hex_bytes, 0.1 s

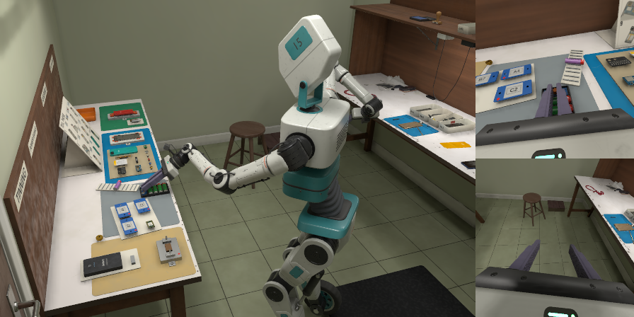R 610 884 2078, -9 62 78, 99 0 11, 76. L -422 1003 1626, -79 56 -24, -29 -1 96, 10. Base. Camera 1035, 0 47 88, 100 1 0

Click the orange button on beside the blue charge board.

80080080080080080068282B8027F0800800800FFE800800800
